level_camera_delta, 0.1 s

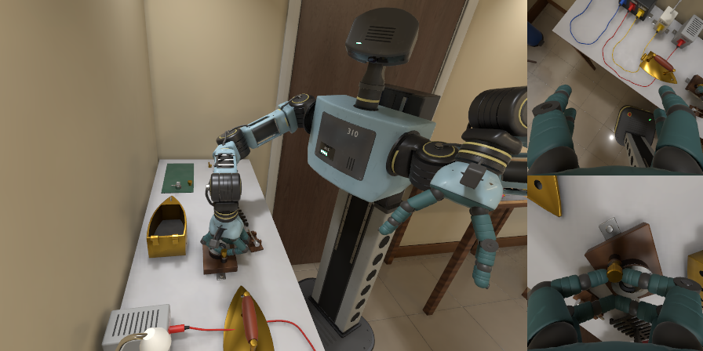R -49 546 582, 3 99 12, -97 0 23, 10, tips 19 -13 107, 19 13 108, -19 4 106, -19 -4 106. L 279 265 317, -32 90 -30, -74 -3 68, 112, tips 19 66 131, 19 -66 131, -19 -66 131, -19 66 131. Base. Camera 583, 4 46 89, 100 -10 0

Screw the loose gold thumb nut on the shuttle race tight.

R505499496500529500490t500518484i500475470m500478473r500522472 L500500499
